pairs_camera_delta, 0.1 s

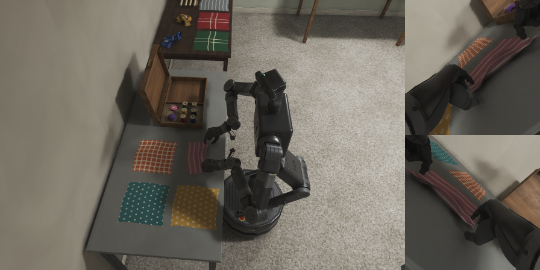R 44 51 1886, -29 63 72, -95 -8 -31, 21, tips 15 22 125, 15 72 125, 6 44 74, -10 41 66, -21 39 60. L 28 212 1759, -28 53 80, 92 39 6, 21, tips 15 -22 125, 15 -71 126, 7 -44 74, -10 -40 66, -22 -39 60. Base. Camera 2336, -2 -62 -78

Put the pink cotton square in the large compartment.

R: position x=+13 y=-4 z=-8 rotation rx=+0.4 ry=-0.1 rz=-1.8 grip=+1 thumb thumb_x=+0 thumb_y=-1 thumb_z=+0 index index_x=+0 index_y=+0 index_z=+0 middle middle_x=+0 middle_y=+0 middle_z=+0 ring ring_x=+0 ring_y=-1 ring_z=+0 little little_x=+0 little_y=+0 little_z=+0 | L: position x=+14 y=-2 z=-8 rotation rx=+0.0 ry=+0.7 rz=+0.1 grip=+1 thumb thumb_x=+0 thumb_y=+1 thumb_z=+0 index index_x=+0 index_y=+0 index_z=+0 middle middle_x=+0 middle_y=+0 middle_z=+0 ring ring_x=+0 ring_y=+0 ring_z=+0 little little_x=+0 little_y=+0 little_z=+0 | base forward=+0 left=+0 turn_left=+0.0
